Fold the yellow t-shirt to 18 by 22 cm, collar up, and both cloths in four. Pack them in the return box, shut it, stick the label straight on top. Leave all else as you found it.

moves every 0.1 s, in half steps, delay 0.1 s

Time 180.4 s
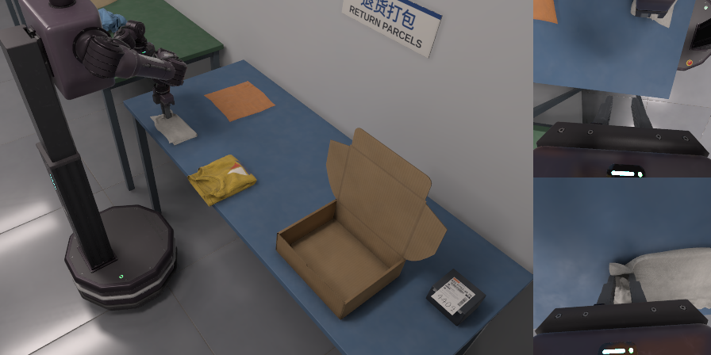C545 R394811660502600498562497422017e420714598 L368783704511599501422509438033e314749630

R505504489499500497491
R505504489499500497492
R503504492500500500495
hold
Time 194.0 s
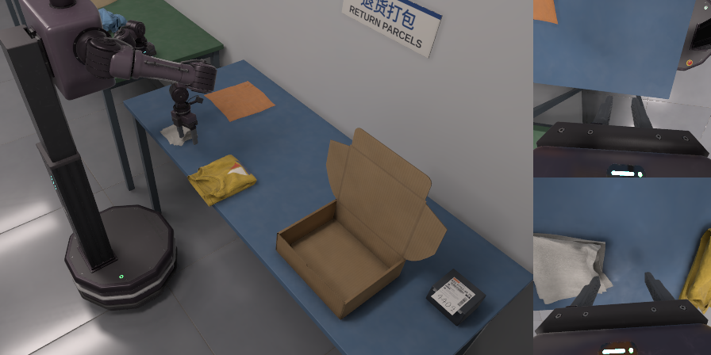C545 R426804610511599487574483435080e451699565 L368783704511599501422509438033e314749630

R512510482
R511514483
R510512485
R509506487
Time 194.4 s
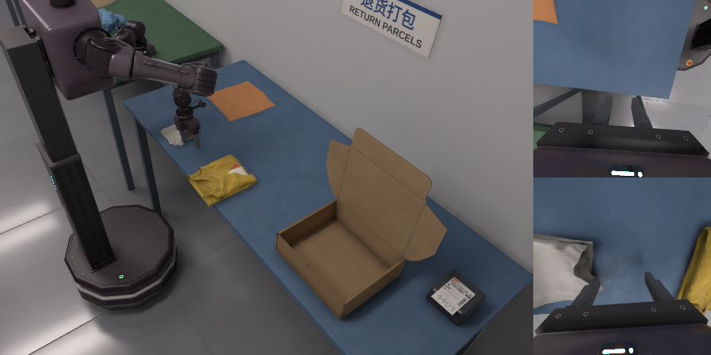C545 R429807606511598486574483435080e451699561 L368783704511599501422509438033e314749630

R506504487
R504502491
hold
hold
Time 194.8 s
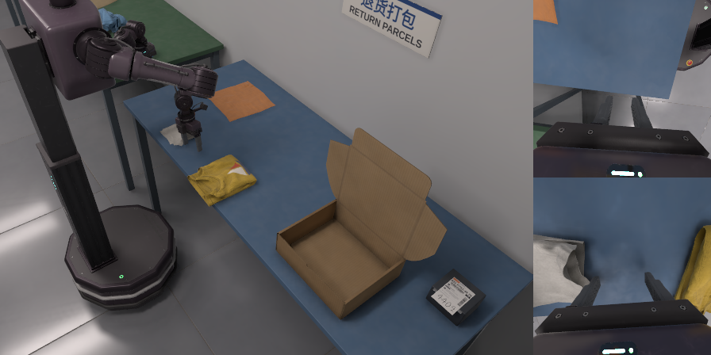C545 R431808604511599487574483435080e452699559 L368783704511599501422509438033e314749630

R498498499
hold
R498496499498500499460
R500484500498498499460
R500472500500498500460
R502460501503498499500
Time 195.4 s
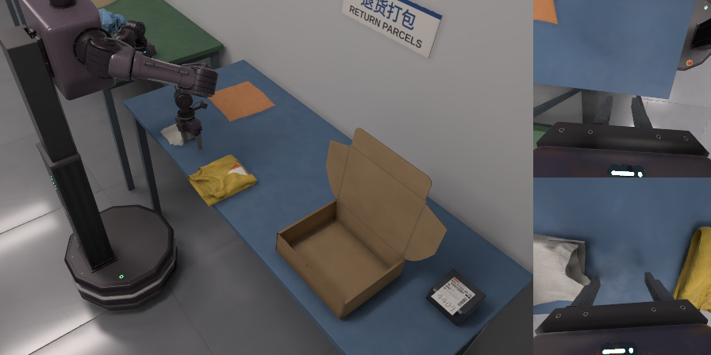C545 R431806605511598486574482435080e452699559 L368783704511599501422509438033e314749630

R506452506504494501460
R511450512506484502469e512464486
R514452519509476504500
R519458525511474505500
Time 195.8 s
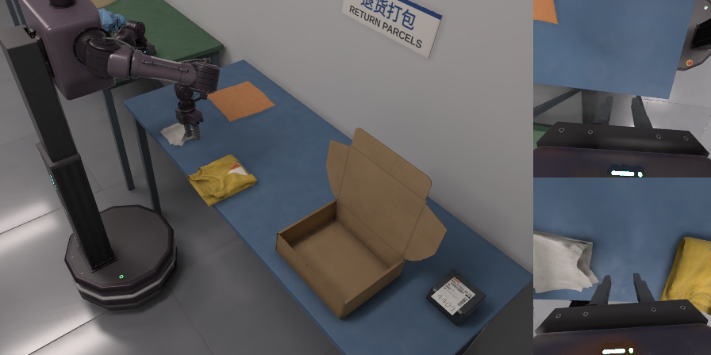C545 R433795607511599491580486441032e454693556 L368782704511599501422509438033e314749630

R524464528512474503500
R526472532512476503500
R525482531509478504500
R520490523506484502500
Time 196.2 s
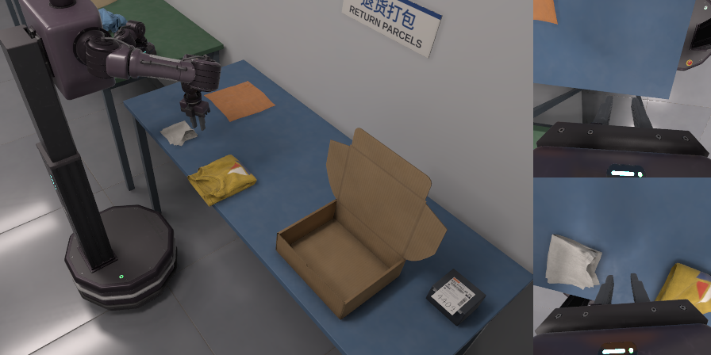C545 R439788613509600502590493457030e456687550 L368783704511599501422509438033e314749630

R513494516504490501500
R508496510503494499500
hold
hold
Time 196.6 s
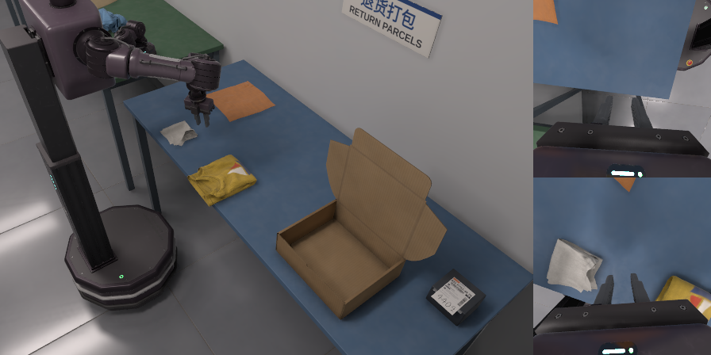C545 R442787617508600505593495464030e456686550 L368783704511599501422509438033e314749630

hold
R489500505499496502492
R479500513499490502500
R470500523499484502500
R463502530499480502500e495500547
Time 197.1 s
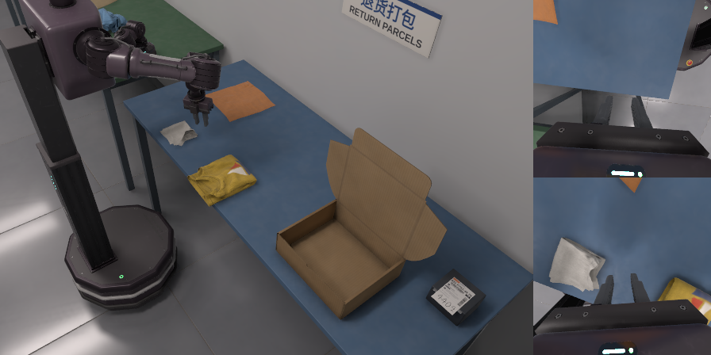C545 R440788618507600505594495467030e456686552 L368783704511599501422509438033e314749630

R458504534497476501500
R457504536497472501500
R459508532496470502500
R461510529498470503500
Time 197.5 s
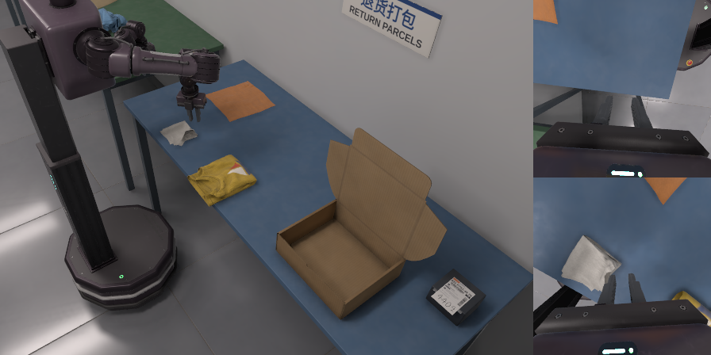C545 R431789626505600504599496485022e454687562 L368783704511599501422509438033e314749630

R464512524498470503500
R469514520496472502500
R474516516496472502500
R479518513498470503500
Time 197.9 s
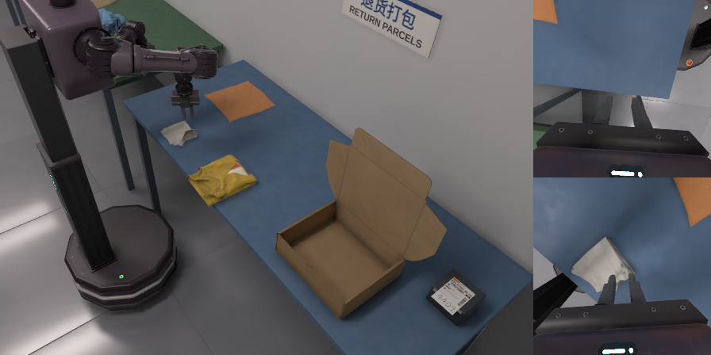C545 R423792632502600502600498508022e451689572 L368783704511599501422509438033e313749630

R483520508499470502500
R485524504499472502500e489504524
R490534500499474502500e488508521
R496540499500478500500e489514517
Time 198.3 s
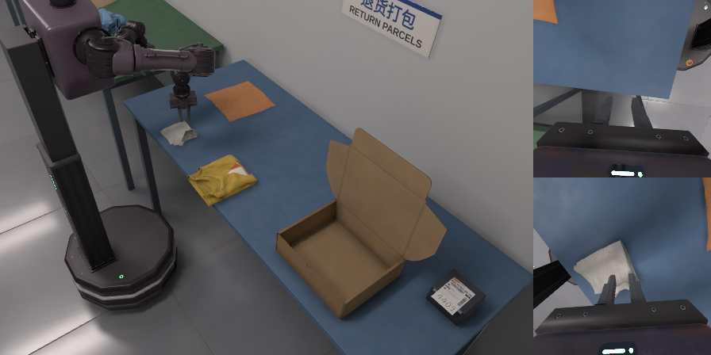C545 R419797634500600500595500531022e449691577 L368783704511599501422509438033e314749630

R497536498500484500500
R497528498500488500500
R498514499
hold
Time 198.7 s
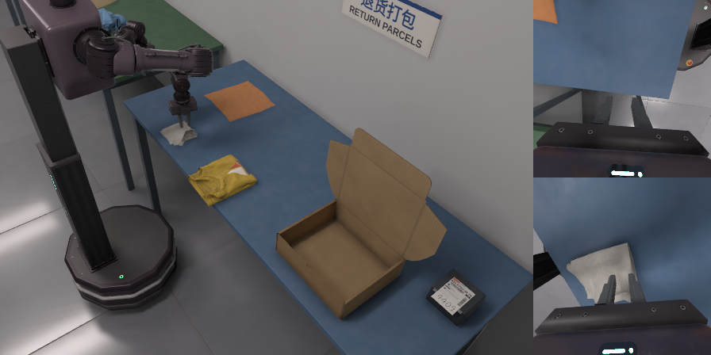C545 R419805635499600500590501543022e447694580 L368783704511599501422509438033e314749630

hold
R501502496
R503506495501498498500
R506508492
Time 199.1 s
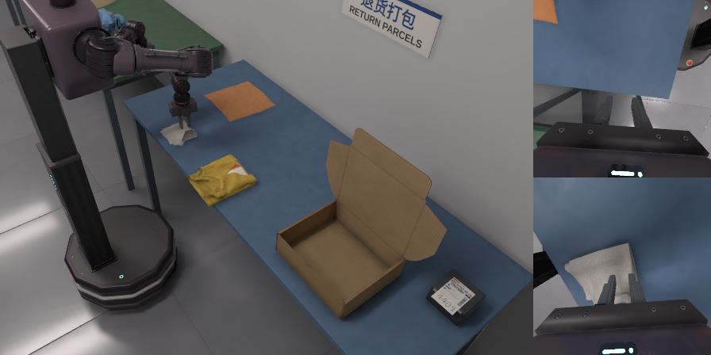C545 R419806634500600500590500544022e447694580 L368783704511599501422509438033e314749630

R508510488
R510508485
R513502480
R515500478
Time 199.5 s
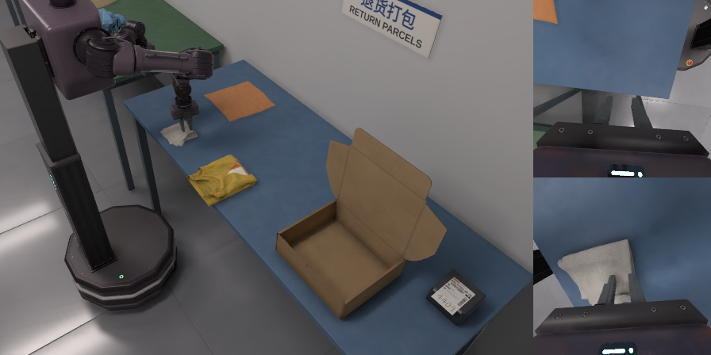C545 R421808632500600500589500545022e447695578 L368783704511599501422509438033e314749630

R515500478
R515502478
R515504478
R512506482
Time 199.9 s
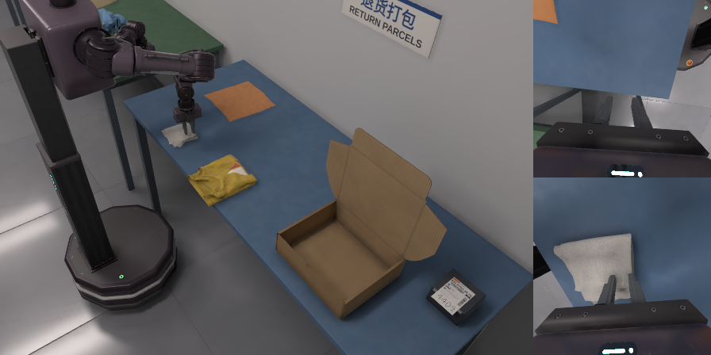C545 R424808628500600500589500545022e449694574 L368783704511599501422509438033e314749630

R506508487
R503508492
R502508497
R501504498
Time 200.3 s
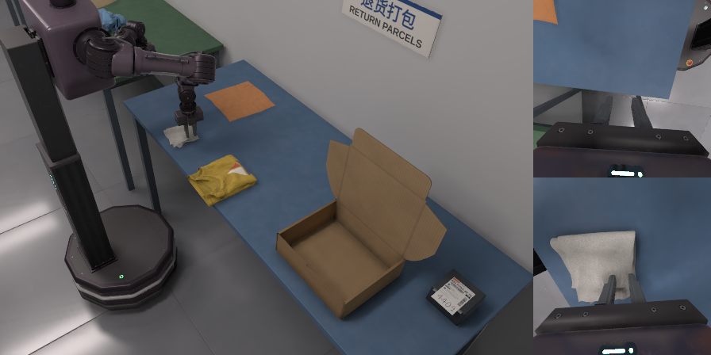C545 R426810625500600500589500545022e450695572 L368783704511599501422509438033e314749630

hold
hold
R498488499500500500508
R500474500
R502460501503498499500e510472492
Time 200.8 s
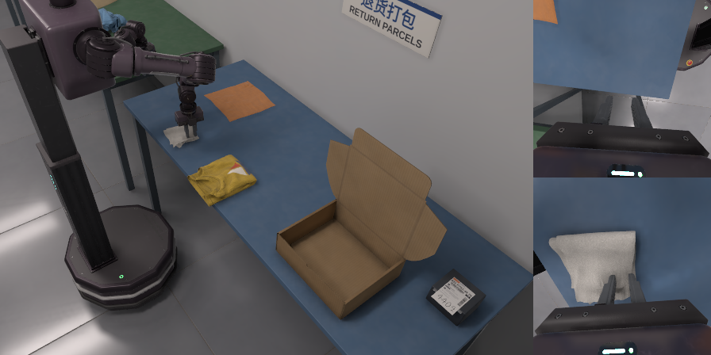C545 R426810625500600500589500545022e450694571 L368783704511599501422509438033e314749630

R504450501506494499500e512464489
R512440503509486497500
R520434506514480497500
R527440506514480497500
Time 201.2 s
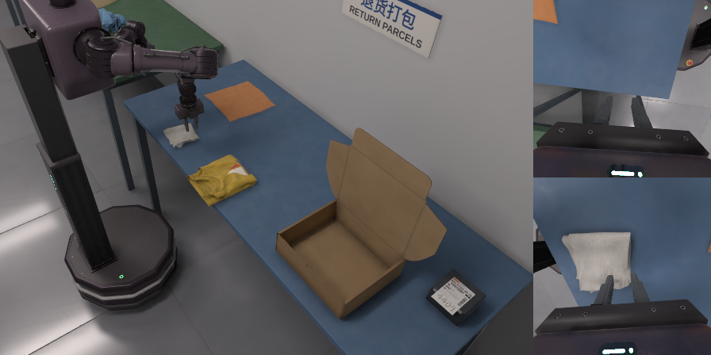C545 R428799626501600504587497550030e453687568 L368783704511599501422509438033e314749630

R529452503511482498500
R523464501508486498500
R516474501506492499500
R507488500503496499500
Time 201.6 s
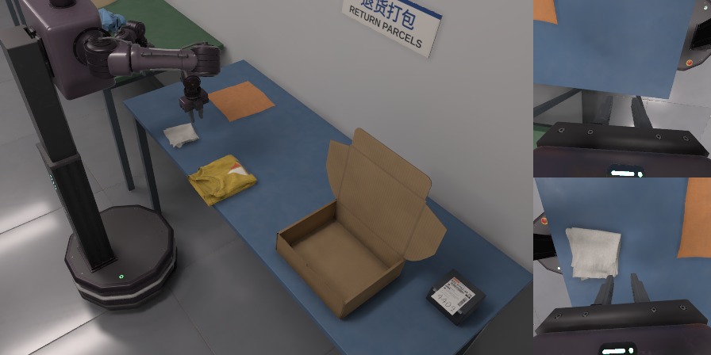C545 R434788627502599514579490560030e456680559 L368783704511599501422509438033e314749630

R502496501
hold
hold
hold
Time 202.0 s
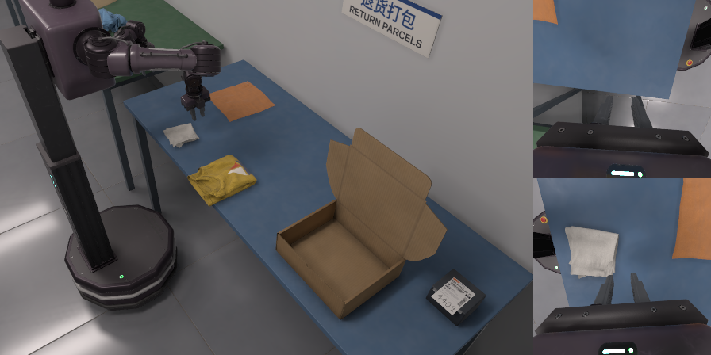C545 R435786628501599515578490562030e456679558 L368783704511599501422509438033e314749630

R501500496 L499498497 B500501500
R503498492 L502500494 B500502500
R504498491 L506500492 B500504500
R504498491 L507498490 B500506500
R508500488 L508498488 B500508500
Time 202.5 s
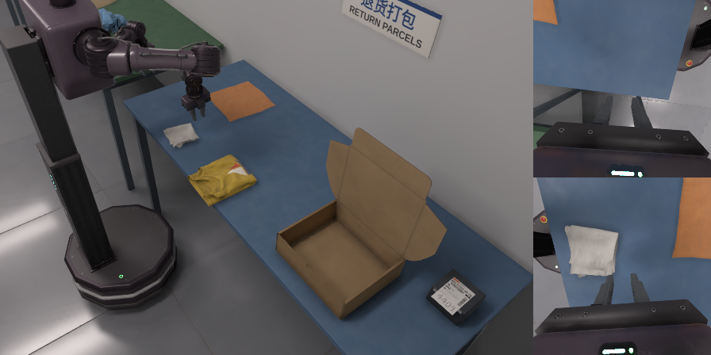C545 R436786627501599515578490562030e456679557 L369783703510599501422509438033e313749630

R509500487 L509500487 B499509500
R511498483 L510500485 B499511500
R513498480e502492482 L512500482 B499512501
R516498480e502490482 L515500478 B500513501
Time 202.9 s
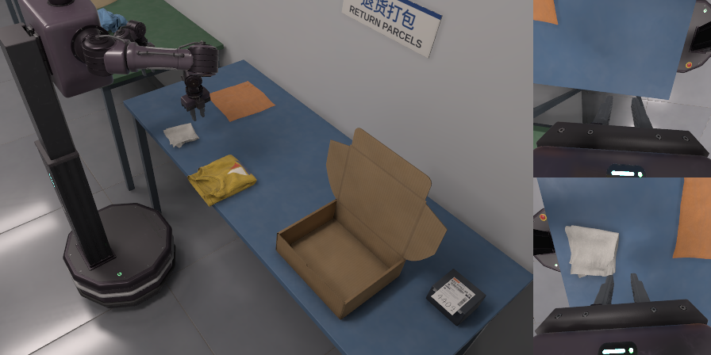C545 R435787627501599515578490562030e454678557 L368783703510599501422509438033e309749633

R516498480 L516500480 B500513500
R517498478 L519498479 B499514500
R518498476 L518498476 B499515500
R518498473 L518498473 B499516500
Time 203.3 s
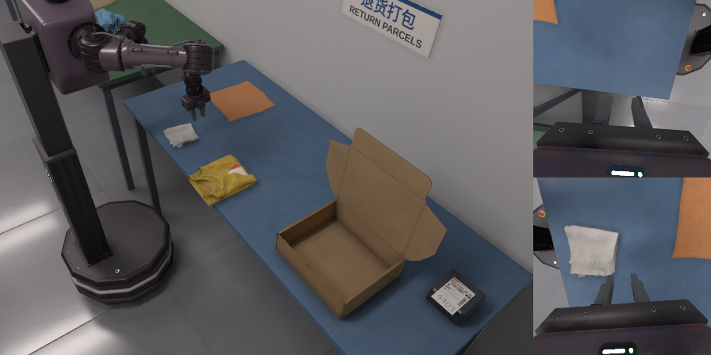C545 R436786627501599515578490562030e450677556 L369783704510599501422509438033e304749638

R517498475 L520498475 B500516500
R518500476 L518500476 B499516500
R520500475 L518500476 B499516500
R520498475 L518500476 B499516501
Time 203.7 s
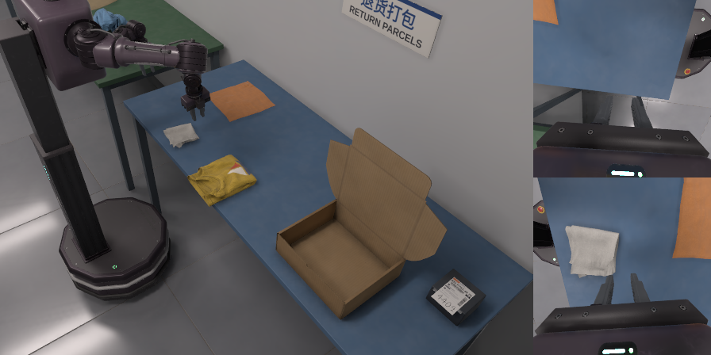C545 R435786627501599515578490562030e445676556 L369783703510599501422509438033e298749643

R516498477 L518498476 B500515501
R517498478 L517498478 B500514500
R516498480e498494484 L516498480 B500513500
R515500481e498492492 L515500481 B499512500
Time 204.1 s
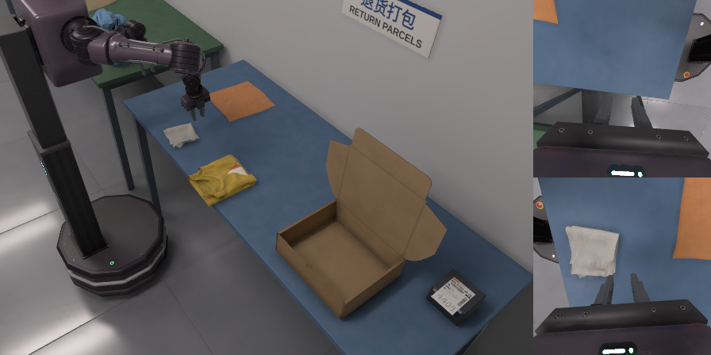C545 R435786627501599515578490562030e440676555 L369783704510599501422509438033e293749650

R512500482 L512500482 B499511500
R511498483 L508498484 B499510500
R507498486 L509498487 B500509500
R507498490 L507500490 B500507500
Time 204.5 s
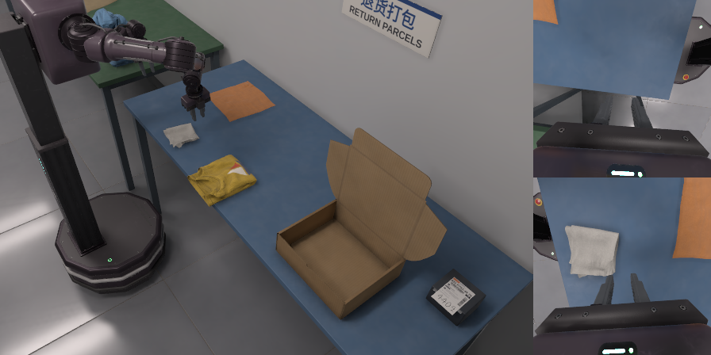C545 R435786627501599515578490562030e436674556 L368783703510599501422509438033e289749654

R506498492 L506500492500502500500 B500505500
L504498493 B500503500
R499500494
hold
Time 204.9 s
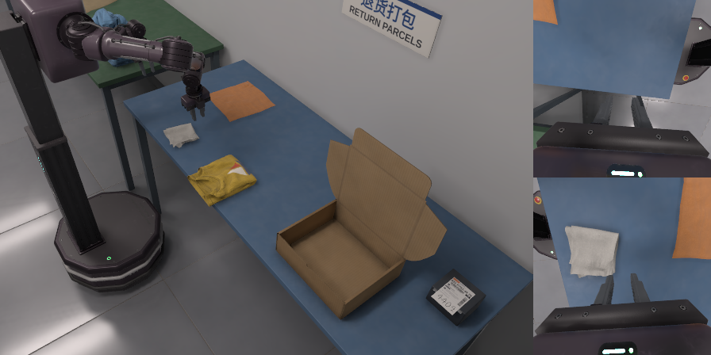C545 R435786627501599515578490562030e434674556 L369783704510599501422509439033e288749657

hold
hold
L497500501
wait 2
R503500507501500498500 L510500500501500498497
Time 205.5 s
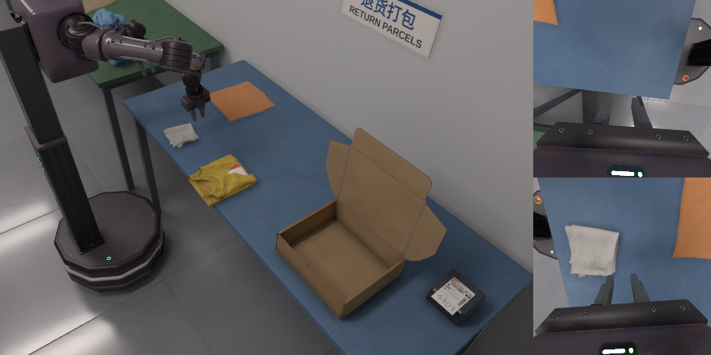C545 R435787627501599515578490562030e434674556 L369783703510599501422509439033e288749657

R510500514502500497500e501510506 L524502500502500497500
R517502521503500495500e502516508 L540506501503500495500
R523504527504500493500e503514514 L552510501504500491500
R527504535506500492500 L565510500505500489500
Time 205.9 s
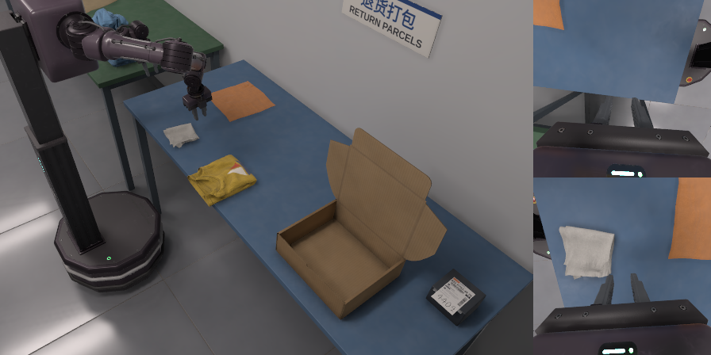C545 R438787630503599516578487562030e435676557 L374783703512599502422511439033e290749659

R531506540507500490500 L573510499507500490500
R531506543508500491500 L575510500507500490500
R532506541508500491500 L574510502505500489500
R532504541507500490500 L575510500506500487500
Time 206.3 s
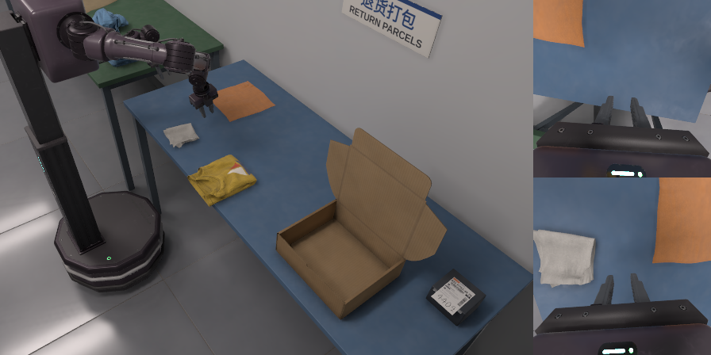C545 R445789638510597521577479561030e435679562 L390786703519598507423519439030e298749663

R531504540507500490500 L578510499506500487500
R531504540507500490500 L577510501505500489500
R532506541507500490500e501510534 L575510500507502490500
R532506541508500491500e501506534 L575510500508502488500
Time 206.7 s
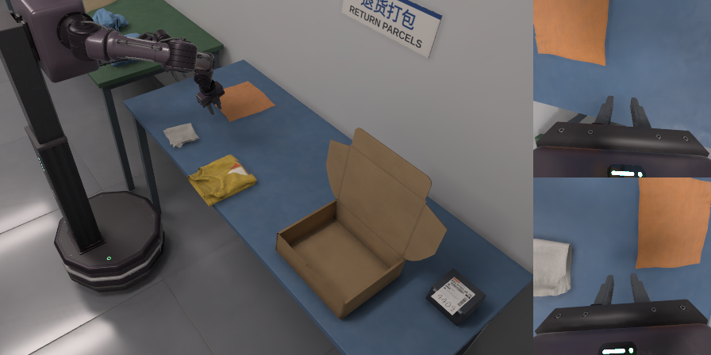C545 R453790647516595526575471560030e436681567 L408789704527596511425528440030e308747666

R532504538508500491500 L575510500506500487500
R529502536506500492500 L566508499505500489500
R522502532504500493500 L556506499504500491500
R516502523504500493500 L540504501503500492500
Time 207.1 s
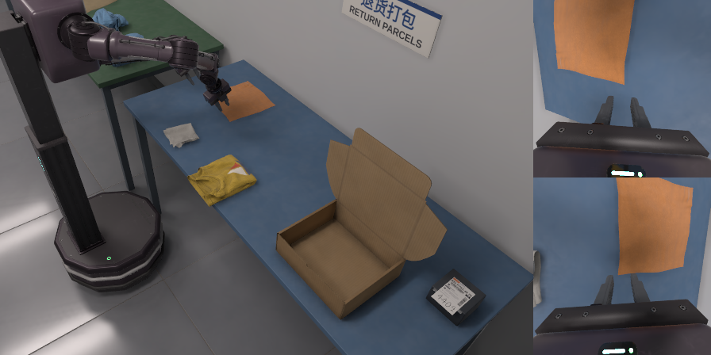C545 R461792656522592531573463558030e436683574 L425792703535593515427537442030e319744669

R510500517503500495500 L527502499503500495500
R504498508 L513500499
hold
hold
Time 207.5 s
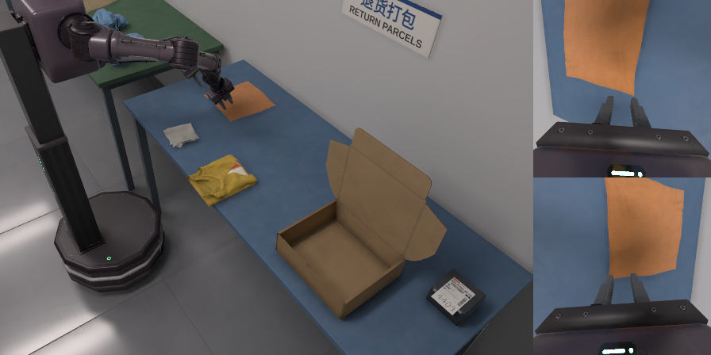C545 R464793660525591533571459557030e435684577 L432793703538591517428540443030e324742670

hold
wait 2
R497498501 L496498502
L494498506
hold
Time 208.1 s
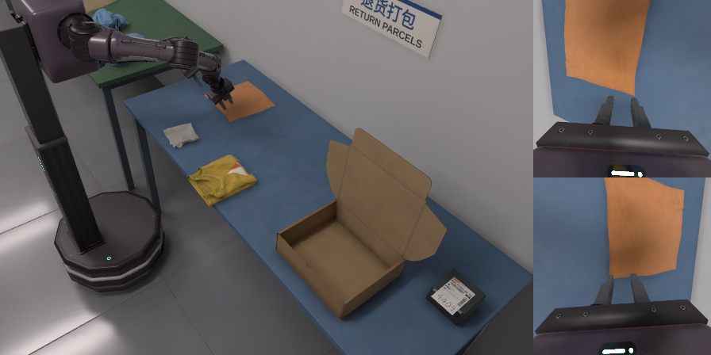C545 R464793660525591533571459557030e435684577 L432793704538591517428541443030e324742670

hold
hold
R501506503 L503508502
R507518507 L511520502498500499500
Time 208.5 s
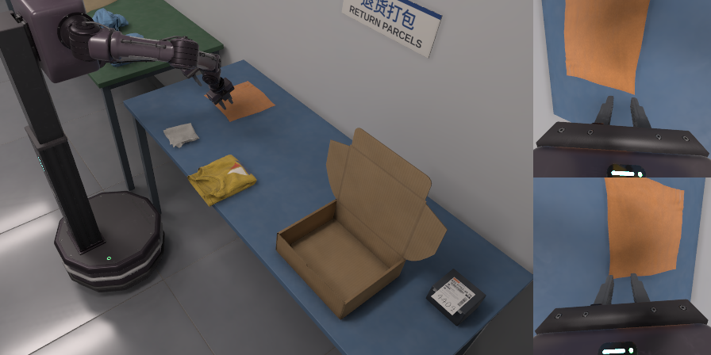C545 R464793660525591533571459557030e435684577 L432793704538591517428541443030e323742670

R512532511499500502500 L518532505497500501500e529480517
R517540514 L525540510498500503500e538472526
R519544515499500502500 L527542511e547468520
R518542512498500503500 L524542507497500501500
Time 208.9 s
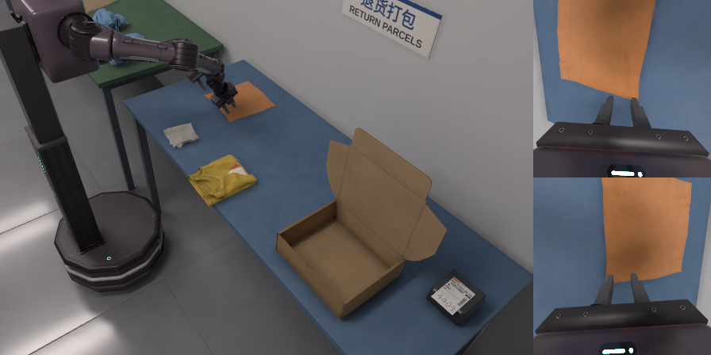C545 R467801663524591533572461557030e434689582 L437801706536592516428539443030e329738673

R515530510 L519532503497500501500
R507520507 L511520502
R501508503 L502506501
L497500501
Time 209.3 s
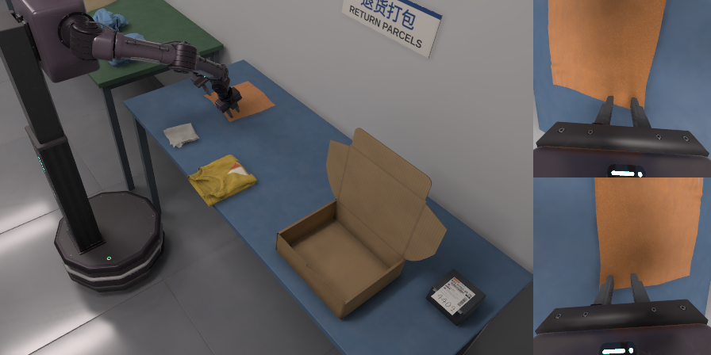C545 R471808665522592532573462558030e431695589 L442808707536592515428538442030e337733675

hold
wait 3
R497498501
L494496501
hold
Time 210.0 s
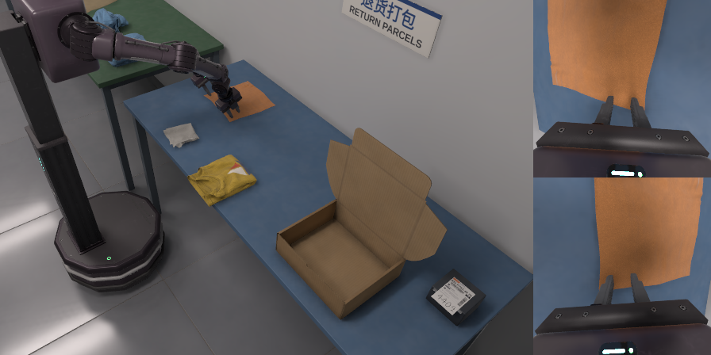C545 R471808665523592532572462558030e431695589 L442808707536592515428538442030e337732675

hold
hold
L496498499
L498500499
R497498501 L498504499
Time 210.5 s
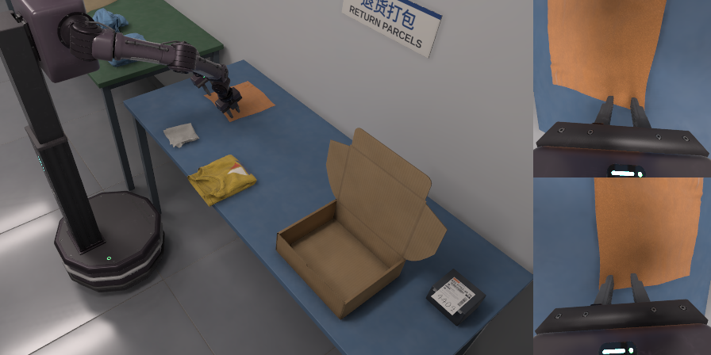C545 R471808665523592532572462558030e431695589 L442808707536592515428538442030e337732675

R497500501 L499504502
L497504501
L497504501
L497506501
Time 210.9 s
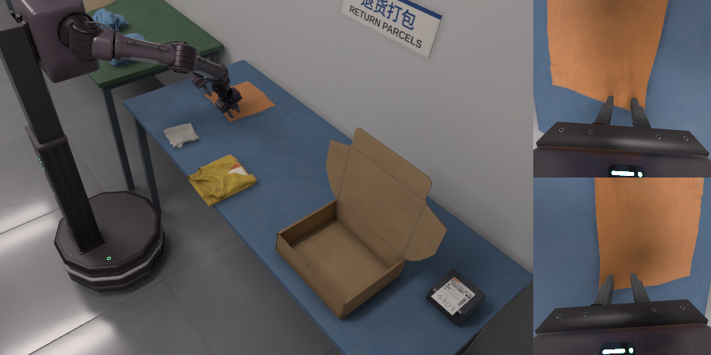C545 R471808665523592532572462557030e431695589 L442809707536592515428538442030e338731675

hold
hold
hold
R497500501
R498504499
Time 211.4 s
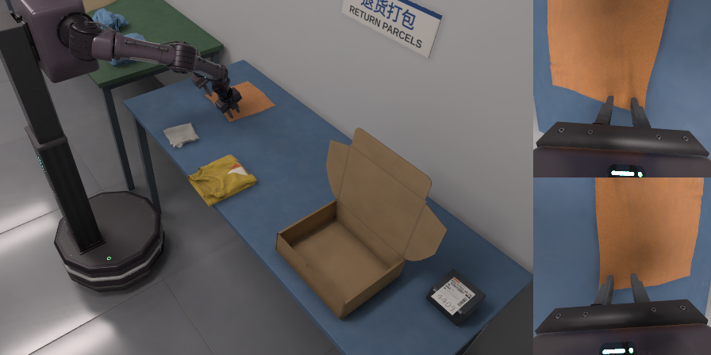C545 R471808665523592532572462558030e431696589 L443809707536592515428538442030e339730675

hold
hold
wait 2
R493500503 L490508500
R486500507 L482508505
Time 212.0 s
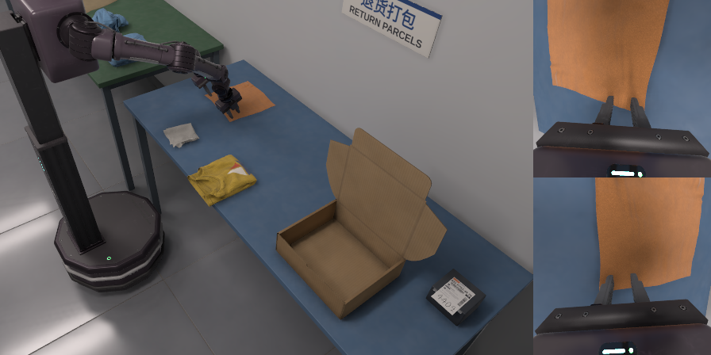C545 R471808665523592532572462557030e431696590 L443809707536592515428538442030e339730675

R473502511 L469508513
R463502516 L456512519
R451502520 L448514520
R442504521 L439518522499500502500
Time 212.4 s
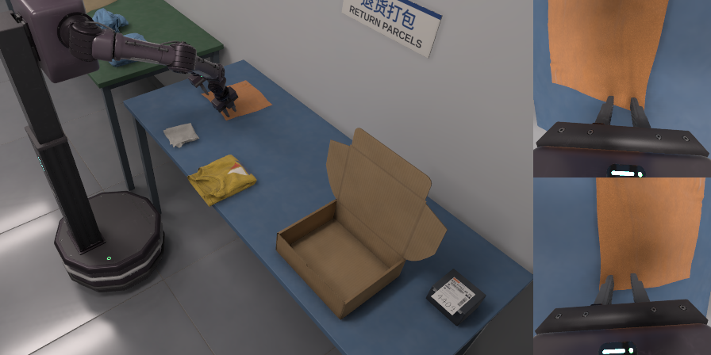C545 R465808668523592532572462557029e431696590 L437809710537592515428538442029e334734676

R441504520 L435522521
R441506520 L433524517
R440508517 L431528513
R438510516 L429532512
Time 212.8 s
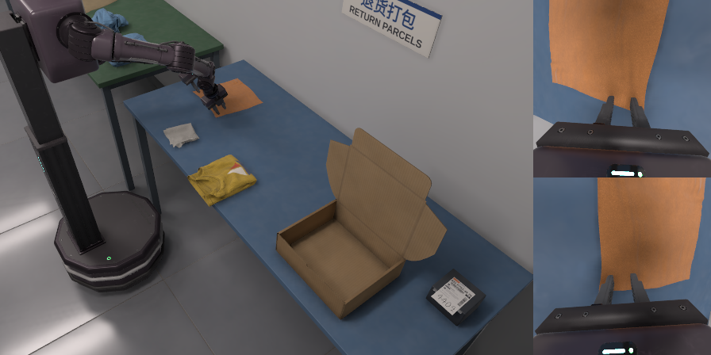C545 R453809672523592532572462557029e430697592 L426809714537591515428539442028e323741675

R436510512 L424534512
R436512510 L422536508
R436514505 L423538503
R435516500 L424540495
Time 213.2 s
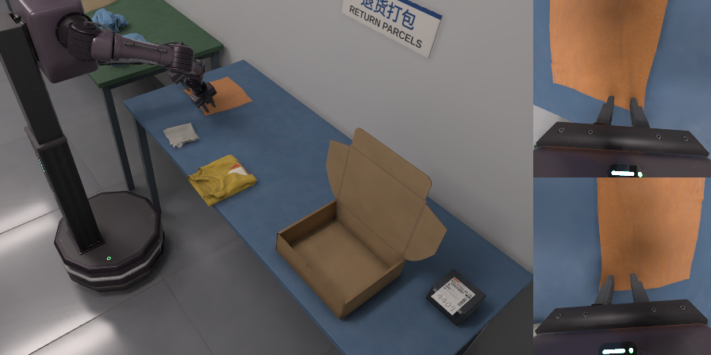C545 R442809675523592532572461557029e429698593 L415809716538591515428540442028e311746673

R438518492 L424542487
R441520484 L427544480
R441522477 L426546474
R440524471 L426546467
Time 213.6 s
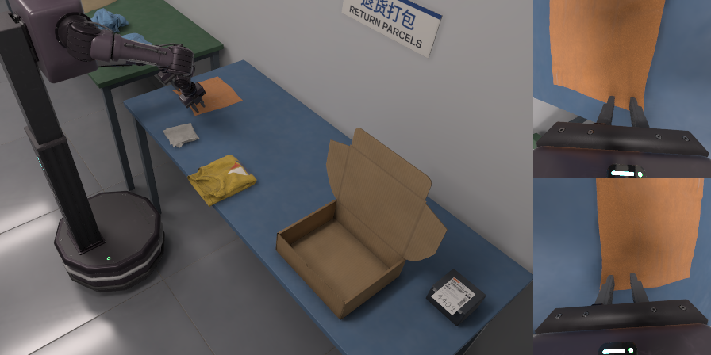C545 R429809674524591533572461557028e429700592 L401809714539591516429540443026e300748669

R440526464 L426548462
R442528461 L429548459
R444530458 L431550456
R445530453 L433550452
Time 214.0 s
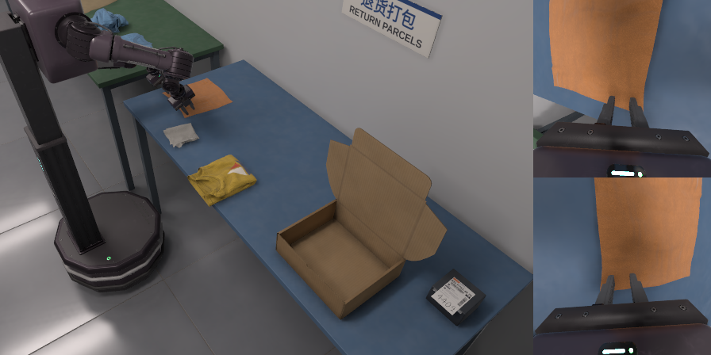C545 R418809668524591533572460557027e429701589 L389809708539591517429541443026e287749664

R446532451 L432550451
R444534450 L432550451
R443534449 L432550451
R442536446 L432548451
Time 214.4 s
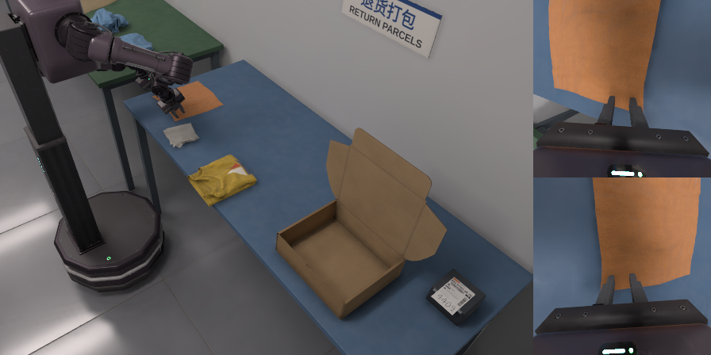C545 R407809660524591534572460556026e429703585 L379809699539591517429541443025e275748660

R447536450 L435548454
R450536452 L440548457
R457534456 L448546463
R467532463 L456544468
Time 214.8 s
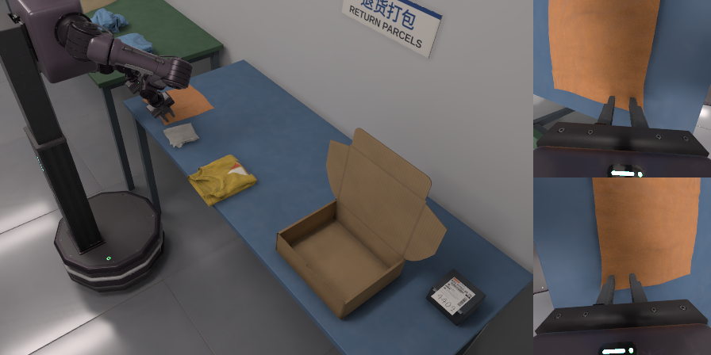C545 R398809653524591534572460556025e429705581 L369809692539591517429541443025e264744658

R477532473 L465544476
R486532481
R491532484
hold
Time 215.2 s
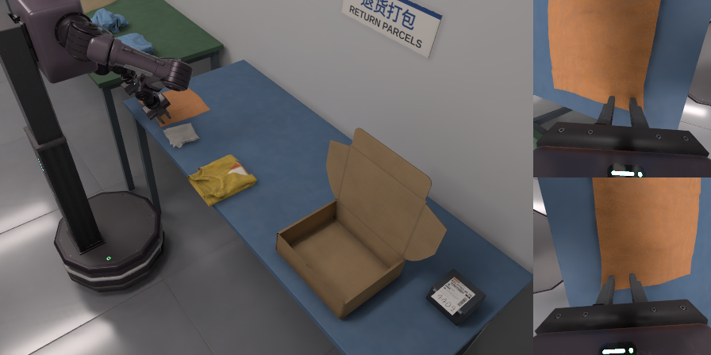C545 R395809650524591534572460556026e429706579 L366809690538591516429540443026e259742658

hold
R493516486 L482528490
R495500487 L482512490
R499482494496500502500 L489494495
R502466501496500502500e506486499 L498476499498500503500
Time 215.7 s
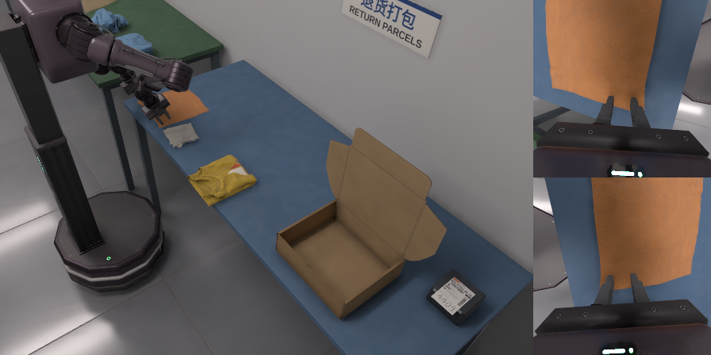C545 R394808649523592532572462558030e429706578 L364809689536592515428538442030e258742657

R514466512494500506500e507482504 L512468511494500508500
R531478521489500512500e505482511 L526476525488500514500
R556486535487500515500e505478521 L544488542487500515500
R571492548487500515500 L559494552489500517500
